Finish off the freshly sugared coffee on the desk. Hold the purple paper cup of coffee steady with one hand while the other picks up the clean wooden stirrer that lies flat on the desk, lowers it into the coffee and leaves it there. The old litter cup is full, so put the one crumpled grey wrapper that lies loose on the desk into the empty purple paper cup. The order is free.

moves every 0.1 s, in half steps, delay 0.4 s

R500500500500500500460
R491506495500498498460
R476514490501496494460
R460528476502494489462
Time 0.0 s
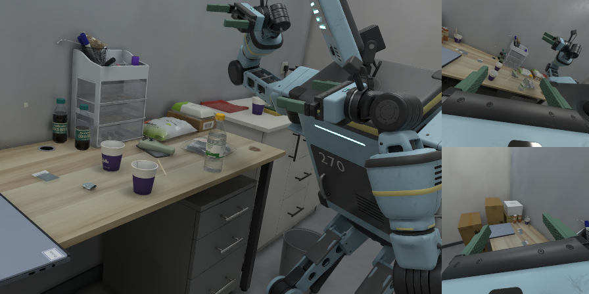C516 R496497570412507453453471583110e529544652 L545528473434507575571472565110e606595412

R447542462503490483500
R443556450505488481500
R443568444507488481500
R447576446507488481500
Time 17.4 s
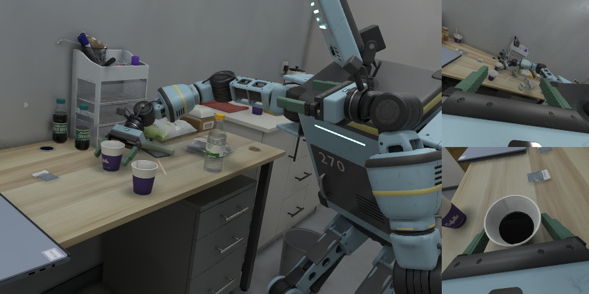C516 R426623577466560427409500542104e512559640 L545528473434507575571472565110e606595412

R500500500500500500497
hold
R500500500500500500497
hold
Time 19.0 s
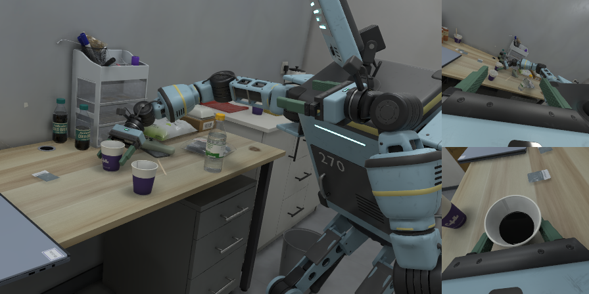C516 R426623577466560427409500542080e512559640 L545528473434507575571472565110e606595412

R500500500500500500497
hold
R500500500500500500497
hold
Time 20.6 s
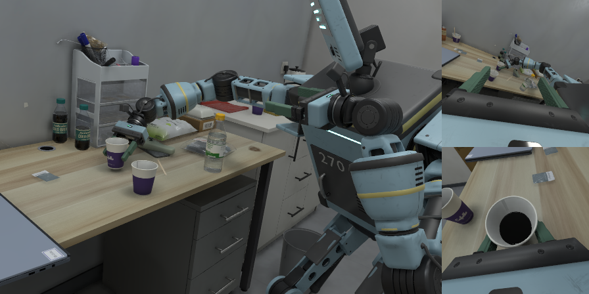C516 R430619578471560426407500536062e515558642 L538535482434509575571475566101e602598416

R571494487500470500496 L456574570494500503500
R570494481500470500509 L458574567492500503500
R569496477500470500500 L460574567492500503500
R571496475500470498500 L460574569492500503500
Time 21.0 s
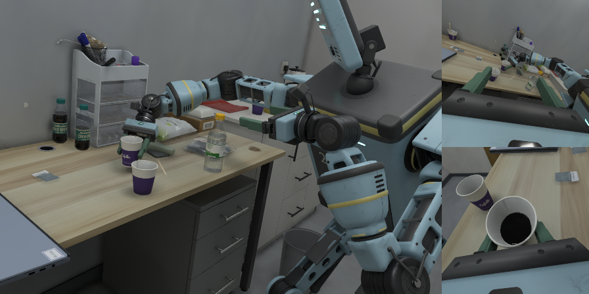C516 R443616578487560421401500516061e520557647 L527550497434511574572480567095e598607426

R569496473500470498500 L458572569493500505500
R564498468500470500500 L458574569493500505500
R559500464500472500500 L458574569494500503500
R553502465500472500500 L458574567494502501500
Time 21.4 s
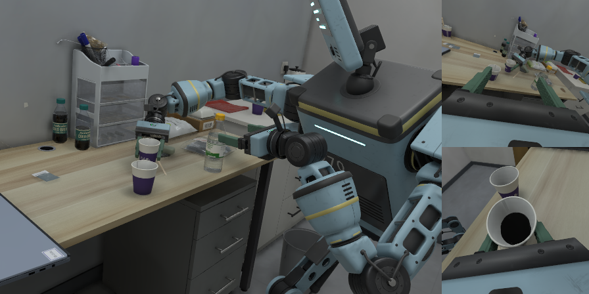C516 R459615574505560420400499494060e523557649 L517566512434512574573486567095e597614438

R545502466500474500500 L458574567492502503500
R537504466500476500500 L456574566492500503500
R528506469500480500500 L457572562494500503500
R520510473500484498500 L462566553494500503500
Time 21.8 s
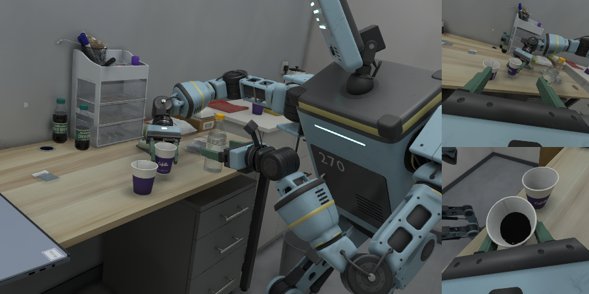C516 R473615568522560424404500472061e524557650 L508582528434514573573491568095e595619450

R517512477500486498500 L468556544494500503500
R510514484498490500500 L476542530
R505512491 L485528519498500500500
R502508498 L491514509
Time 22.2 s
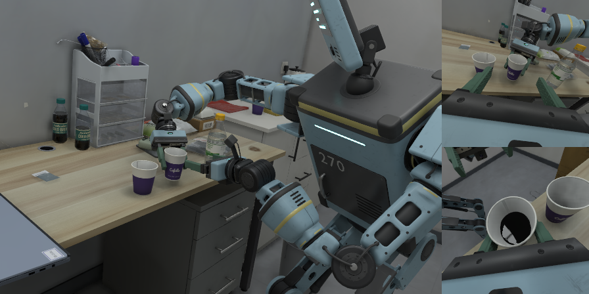C516 R482616561536561429411500455061e520557646 L498599542434516573574497567095e592621461

R500504500 L494506503
R500502500
L500500500
hold
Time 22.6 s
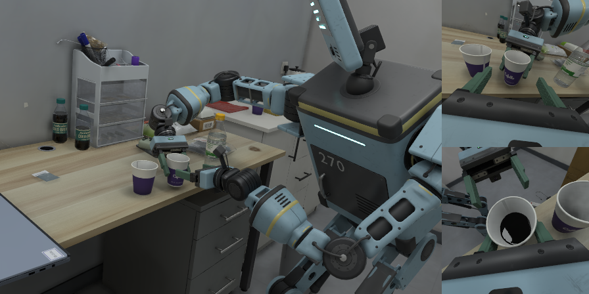C516 R484619557541560431414500448061e516558643 L492609550434517573574500567095e590620466

hold
R502506498
R504510497
R504512497
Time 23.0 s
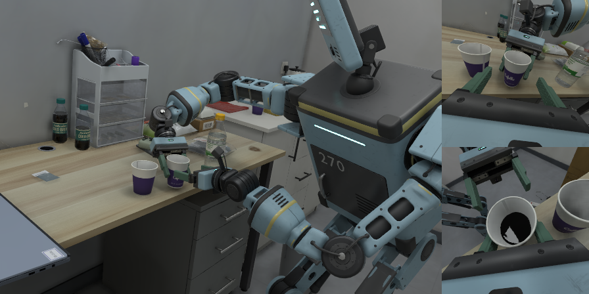C516 R484620557541560431414500448061e516558643 L492609550434517573574500567095e589619467

R502510498
hold
R500504500
hold
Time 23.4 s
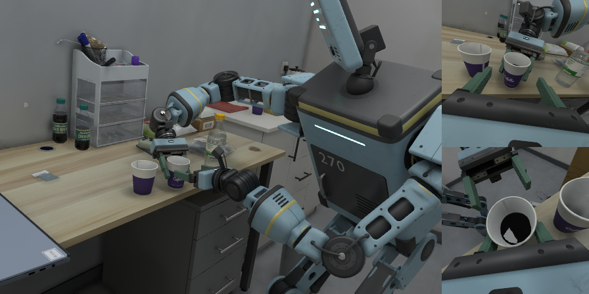C516 R485621556541560431414500448061e516559643 L492609550434517573574500567095e589619467

hold
R500504500502500500523
hold
hold
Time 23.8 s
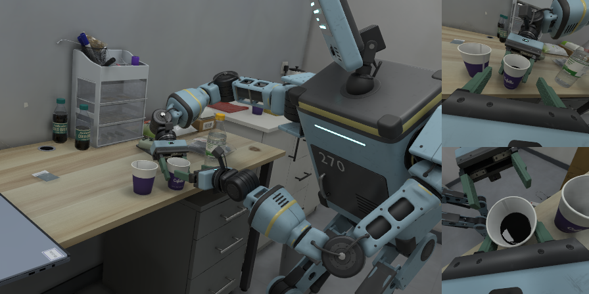C516 R485622556541559431414500448061e515559643 L492609550434517573574500567095e589619467

hold
hold
R500500500
R495498509
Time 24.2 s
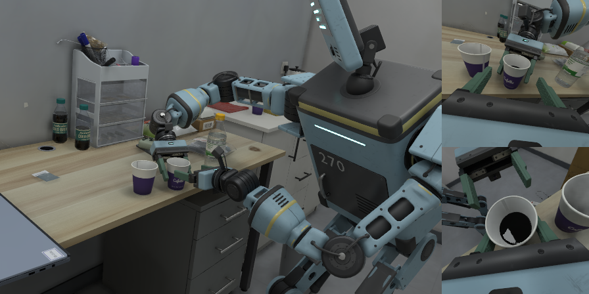C516 R485622556542560432414500448078e515559643 L492609550434517573574500567095e589620467

R487494522
R475488545500500502500
R466482566503502504500
R463478585509504505500
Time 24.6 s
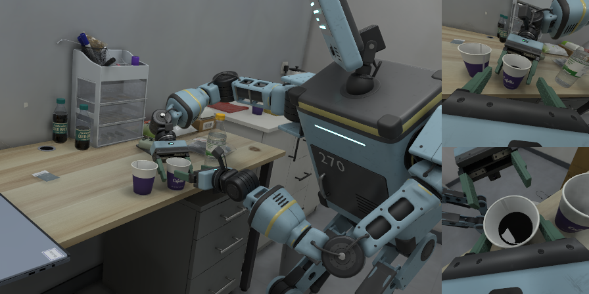C516 R485622556542560432414500448084e515559643 L492609550434517573574500567095e589619467

R463478597517508507500
R474484577517508507500 Le494494491
R488492536509504505500 Le486484476
Le481478467
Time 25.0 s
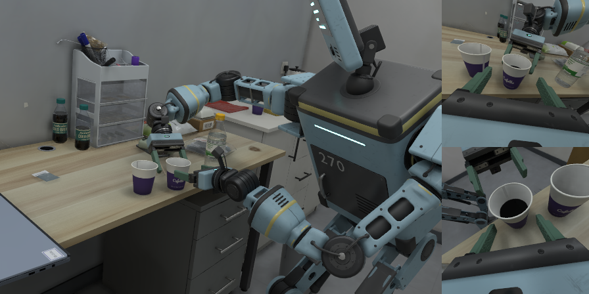C516 R479619568539562432414499449084e518558645 L492609550434517573574500567095e589619467

Le479474467
R498500511504502501500 L498500502e479474473
R486496551513506506500 L491502509e483480493
R474496589520512509500 L483508519
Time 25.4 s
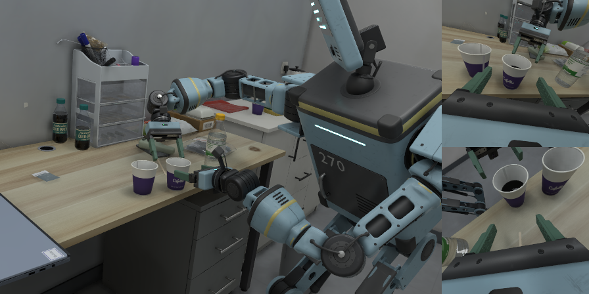C516 R474616581534569437412500453084e523556649 L492609550434517573574500567095e588618464

R468502604522514511500 L471514533
R470508602522512509500 L464518540
R475510587517512507500 L466514538
R481510570513510506500 L471512533
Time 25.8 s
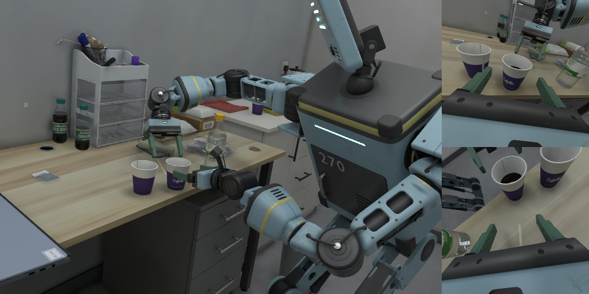C516 R472616588530575440410500456084e525556650 L490610552434517573574500567095e583613459

R487508549511506504500e505506503 L479508524e487486518
R491506530 L486506514e486484514
R494502515502502502500 L493502507
R499502504 L496498503
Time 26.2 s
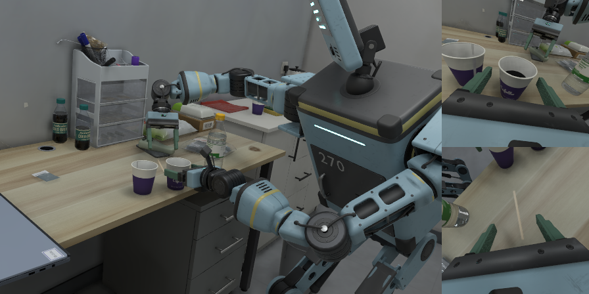C516 R465617609519584449406500465084e529555653 L483613560434517573574500567095e578608467

R500502502502500500500
L500500500
hold
hold
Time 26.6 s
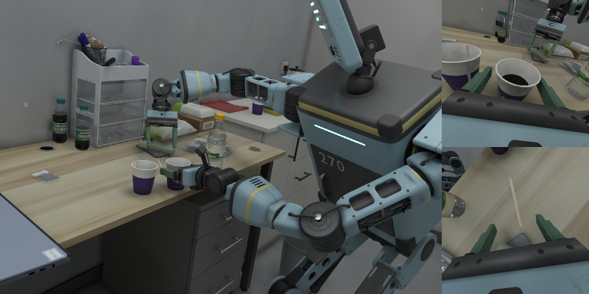C516 R463618615516586452405500467084e530555654 L480614563434517573574500567095e574605471

R497514494500500500460 L500500500500500500468
R496532490500500500460
R496546488500498500460
R496550488500498500466
R498542490
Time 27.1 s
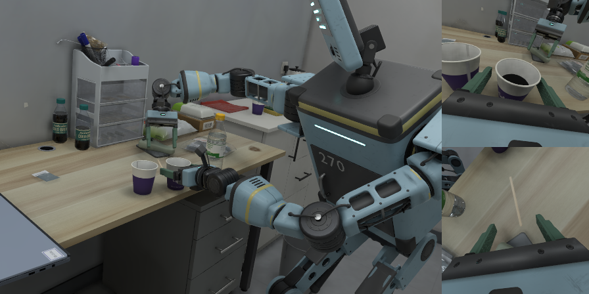C516 R463619615516587453406500467084e530555654 L480614563434517573574500567095e574605471

R501530492
hold
hold
hold
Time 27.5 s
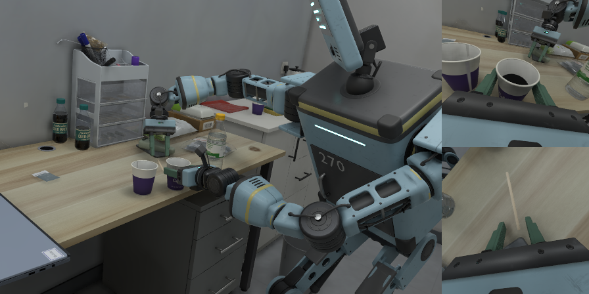C516 R463628613517586453406500466035e527556651 L480614563434517573574500567066e574605471

hold
R500510498500500500470
hold
hold
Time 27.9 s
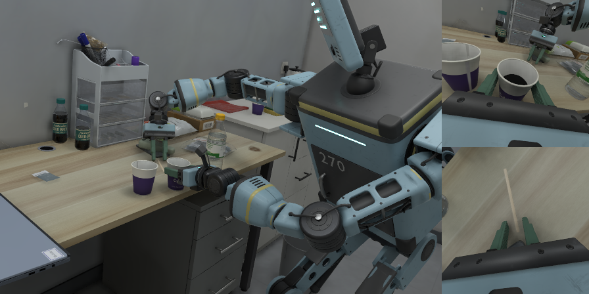C516 R463630612517586453406500466030e526556651 L480614563434517573574500567064e574605471

hold
R502510498
hold
hold
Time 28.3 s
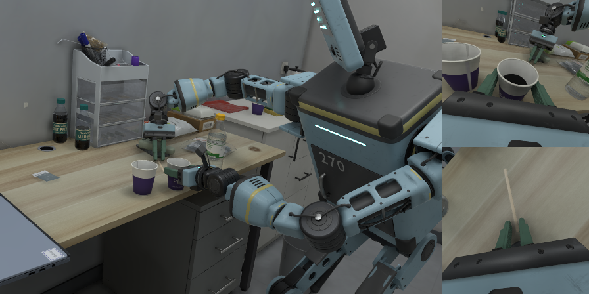C516 R463630612517586453406500466009e525556651 L480614563434517573574500567064e574605471

R502494500
R502474498
R503442493501510492500
R507422491501522484500e514498510
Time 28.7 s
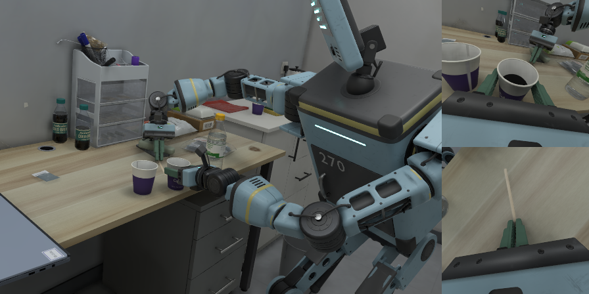C516 R463630612517586452406500466005e526556651 L480614563434517573574500567064e574605471

R508424489502534475500e511500508
R510432486503540469500e505498505
R509438482505542465500e500496502
R511440480507542465500e498498498
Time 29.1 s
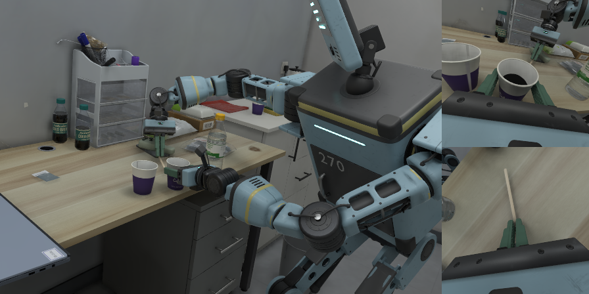C516 R463624611518586452405503469005e527555652 L480614563434517573574500567064e574605471

R512442476507542465500
R514444475508542464500
R516444473508542462500
R515446469508540462500
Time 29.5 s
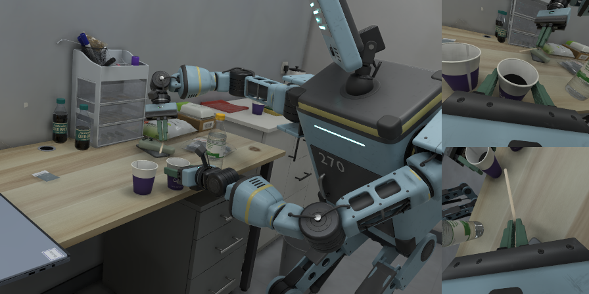C516 R465608608522584450403524498005e529555653 L480614563434517573574500567064e574605471

R517448467510540462500
R519450465512540462500
R520454462512540462500
R522458460514538461500
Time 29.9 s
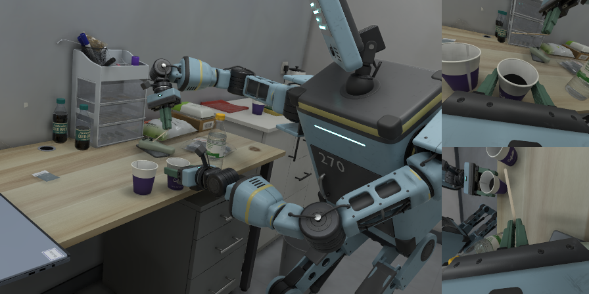C516 R468595603527581447417548530005e528554653 L480614563434517573574500567064e574605471

R523462456514538461500
R525466452514538461500
R527472451516536461500
R526476449518536461500
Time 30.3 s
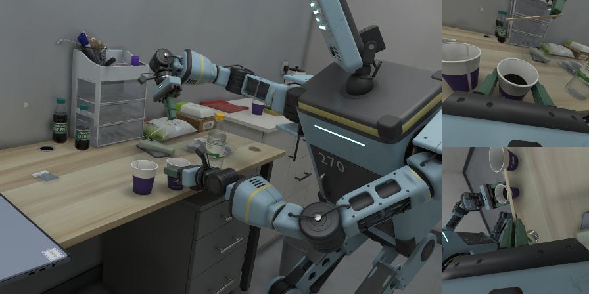C516 R472584595533577445447563557005e527554652 L480614563434517573574500567064e574605471

R528480447518536461500
R528482449518534461500
R528484447520534460500
R528486445522534460500
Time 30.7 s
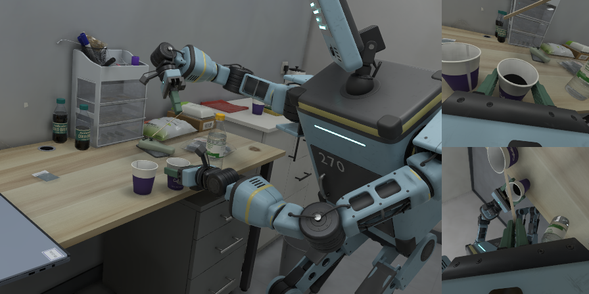C516 R478577585539573444485565575005e524553650 L480614563434517573574500567064e574605471

R528488447522532462500
R527492451521530464500
R524502458519526467500
R517510469516520473500
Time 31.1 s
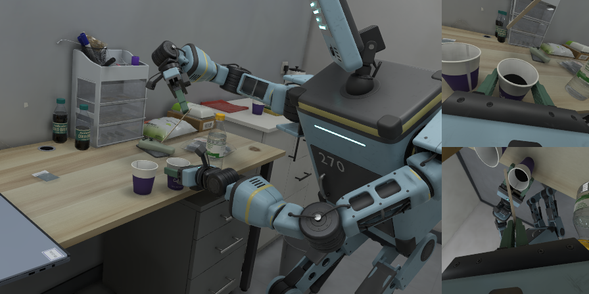C516 R484573573545570444524551583005e521553648 L480614563434517573574500567064e574605471

R509512480511514482500
R503512493506510489500
R500508498
R500504500502502498500
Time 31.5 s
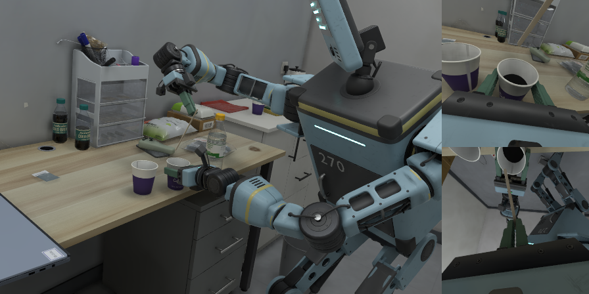C516 R490571562551566444553527580005e518553645 L480614563434517573574500567064e574605471

R500502500
hold
hold
R498514500
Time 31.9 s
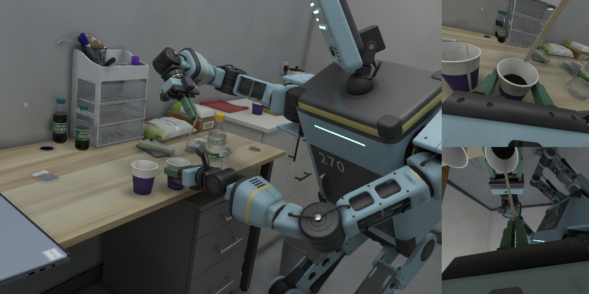C516 R491574560552564444562517577005e517554644 L480614563434517573574500567064e574605471

R496530501
R494546501
R494556499
R494560499
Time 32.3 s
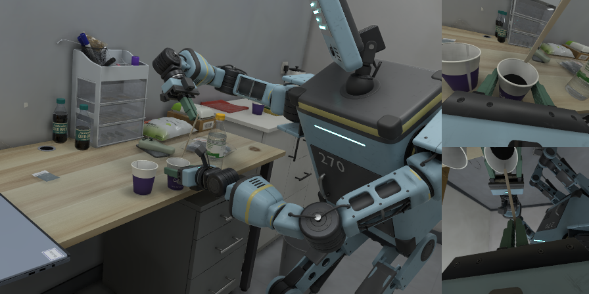C516 R491574560552564444562516577005e517554644 L480614563434517573574500567064e574605471

R492558501
R494550501
R496540499
R496530499
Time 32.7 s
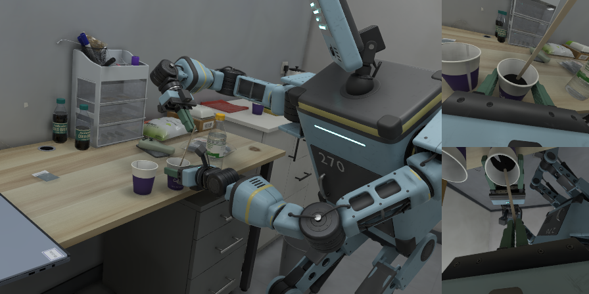C516 R490585559553564444562516577005e517555645 L480614563434517573574500567064e574605471

R496522501
R498512500
hold
hold
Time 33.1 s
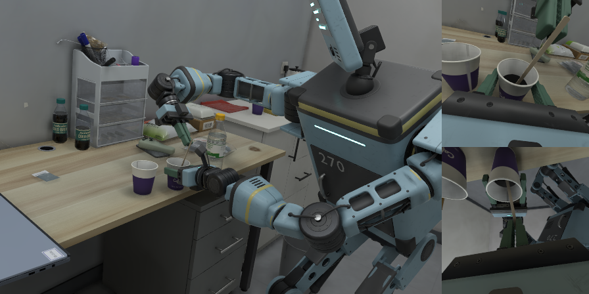C516 R489595559553564444562516577005e517556644 L480614563434517573574500567064e574605471

hold
R500500500500500500540
R500500500500500500540
R500500500500500500540
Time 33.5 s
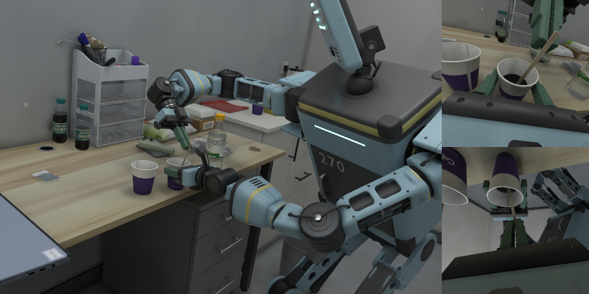C516 R489597560553564444562516577005e517557644 L480614563434517573574500567064e574605471

R500500500500500500540
R500500500500500500540
R500500500500500500527
hold
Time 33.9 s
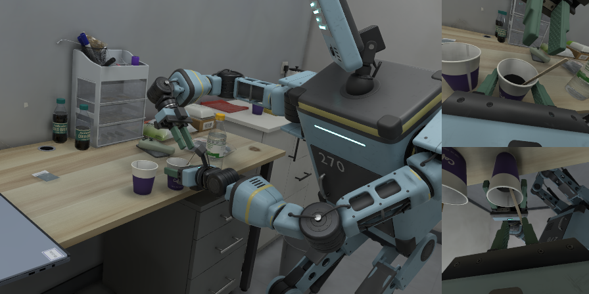C516 R489597560553564444562516577035e517557644 L480614563434517573574500567064e574605471

hold
R497492505497496505500
R488482512491490509500
R481474521483480519500
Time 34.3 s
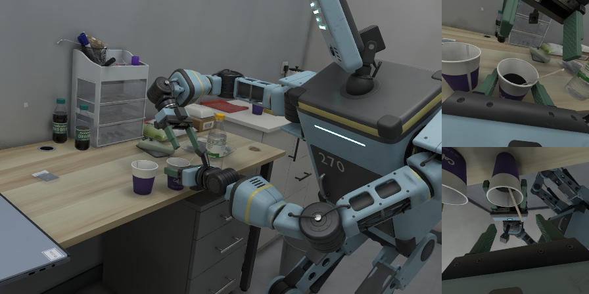C516 R489597560553564444562516577084e517557644 L480614563434517573574500567064e574605471

R476470526474468530500
R476478526469462537500
R481496519466458542500
R484512515465458544500
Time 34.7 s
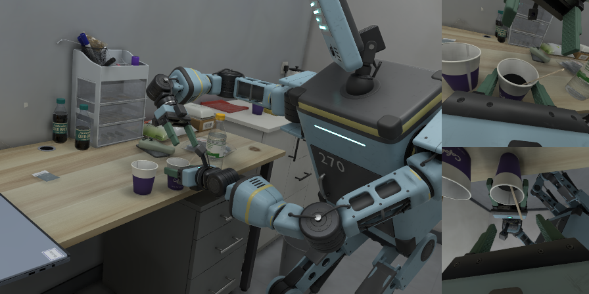C516 R487595561552564444556523579084e517557644 L480614563434517573574500567064e574605471

R486514512463458546500
R486512514463458546500
R484512513463458546500
R484514513463458546500
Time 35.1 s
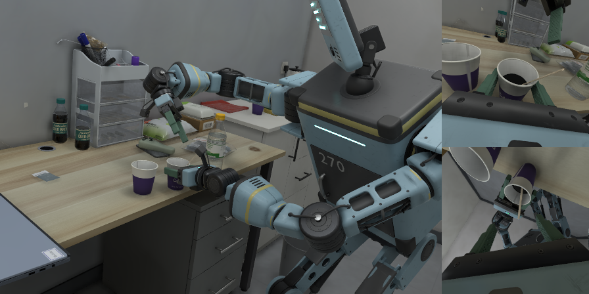C516 R482592566550565443521555581084e517556644 L480614563434517573574500567064e574605471

R486514512465458546500
R486512512465458546500
R486512512463458544500
R487514510463456546500
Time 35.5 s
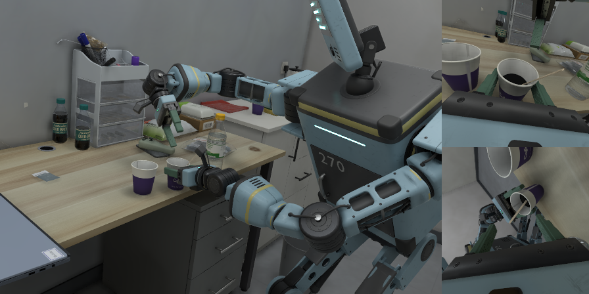C516 R479595569546565440474575560084e518556645 L480614563434517573574500567064e574605471

R491520507465456548500
R496528503465458548500
R502538498467458548500
R503542493467460550500
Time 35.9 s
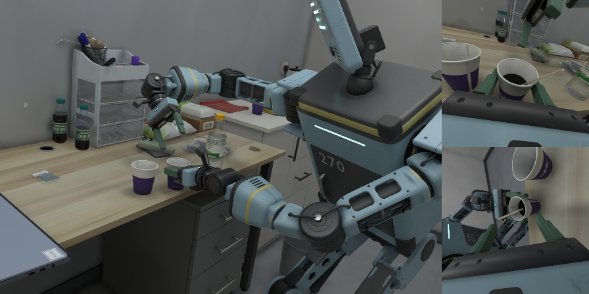C516 R476598572545563436434571524084e519556646 L480614563434517573574500567064e574605471

R505544491467460550500
R505540493473464545500
R505532493477470536500
R503524495482476527500
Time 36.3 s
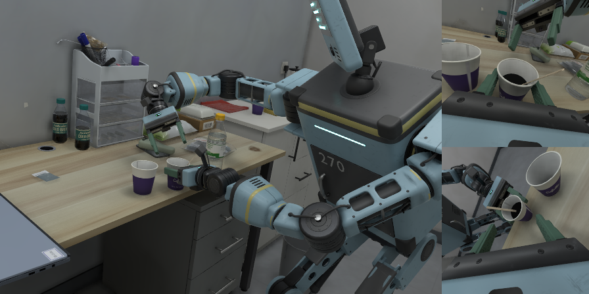C516 R475605572543561434412543482084e519557646 L480614563434517573574500567064e574605471

R502516498489484518500
R502510498494492511500
R502506498497496507500
R500502500498498502500
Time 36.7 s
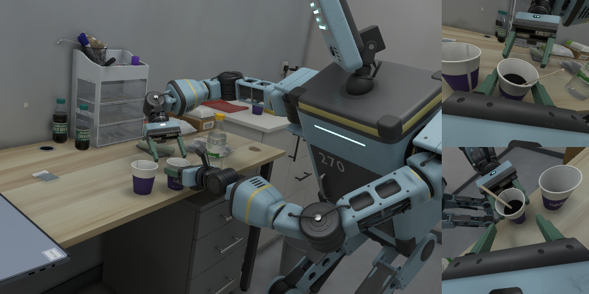C516 R476613570542560432412509454084e519558646 L480614563434517573574500567064e574605471

R500500500
hold
hold
hold
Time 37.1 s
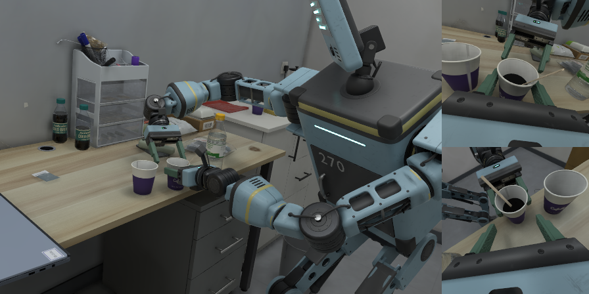C516 R477615570541560432414500448084e519559646 L480614563434517573574500567064e574605471

L500500500500500500524
hold
hold
hold
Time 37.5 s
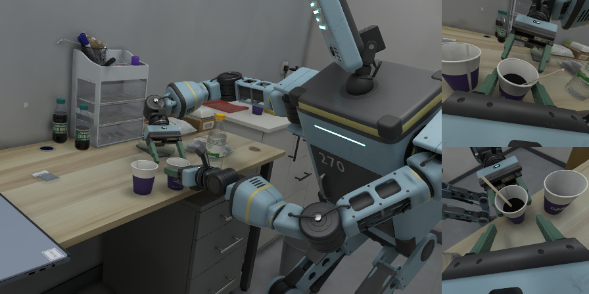C516 R477615570541560432414500448084e519559646 L480614563434517573574500567064e574605471

L505500495
L514500484
L528498469
L541494453
